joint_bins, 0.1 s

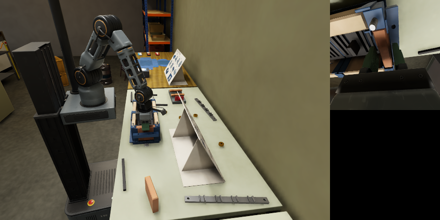R joints 40 30 125 0 24 -33, 335 -234 114, 0 0 -100, -13 -99 0, 34. Torso joints 579. Base. Camera 238 -1019 682, 22 83 -51, 97 -24 2

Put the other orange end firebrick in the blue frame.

131 125 125 128 134 130 124 128 128 128 128
